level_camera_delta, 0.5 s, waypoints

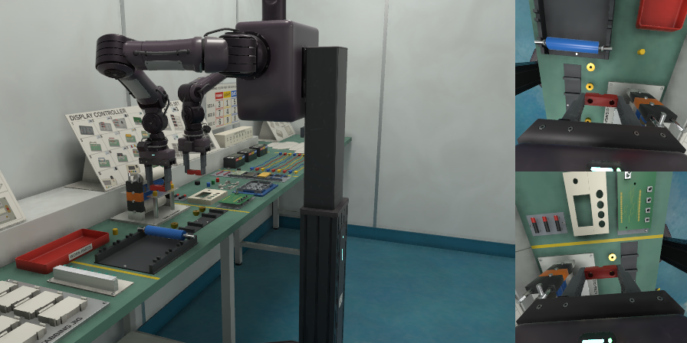R -234 374 1647, 0 100 0, 93 0 -38, 57. L -323 376 1431, 0 100 0, -92 0 38, 57. Base. Camera 525, 0 22 97, 100 1 0

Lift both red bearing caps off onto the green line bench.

R523612503500500500490 L515613483500500500491 B500500500
